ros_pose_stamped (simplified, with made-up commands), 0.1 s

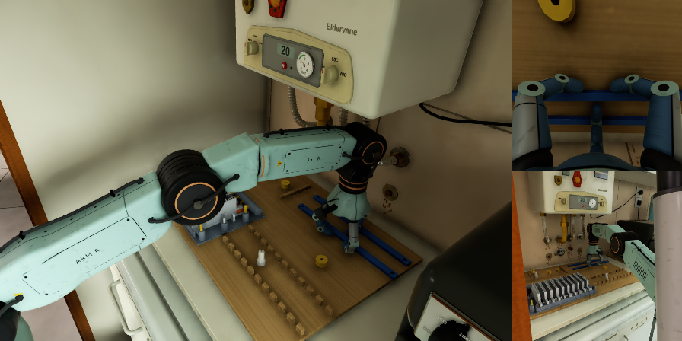R 644 -146 10, -2 1 -100, 49 87 0, 42, tips 0 -29 132, 26 15 132, -25 14 132. Base. Camera 118 -526 580, 50 69 -53, 82 -58 1
pose: {position: {x: 0.6437, y: -0.1461, z: 0.0099}, orientation: {x: -0.255, y: -0.967, z: 0.000, w: 0.010}}
gripper: {position: 0.0423}
thumb: {thumb_x: 0.0000, thumb_y: -0.0293, thumb_z: 0.1323}
index: {index_x: 0.0259, index_y: 0.0148, index_z: 0.1323}
middle: {middle_x: -0.0247, middle_y: 0.0140, middle_z: 0.1320}
base: {forward: 0.0000, left: 0.0000, turn_left: 0.000}

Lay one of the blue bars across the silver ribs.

pose: {position: {x: 0.6439, y: -0.1465, z: 0.0051}, orientation: {x: -0.255, y: -0.967, z: 0.000, w: 0.011}}
gripper: {position: 0.0428}
thumb: {thumb_x: 0.0000, thumb_y: -0.0292, thumb_z: 0.1323}
index: {index_x: 0.0259, index_y: 0.0149, index_z: 0.1322}
middle: {middle_x: -0.0254, middle_y: 0.0144, middle_z: 0.1325}
base: {forward: -0.0001, left: -0.0001, turn_left: 0.000}
